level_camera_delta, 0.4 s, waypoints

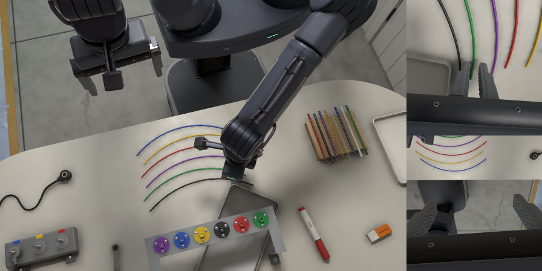R -142 570 319, 0 100 0, -95 0 -32, 110. L 76 903 244, 0 100 0, 28 0 96, 12. Camera 941, 0 94 35, 100 1 0

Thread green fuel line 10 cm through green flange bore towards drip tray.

R500500500500500500500 L503528499500499500500
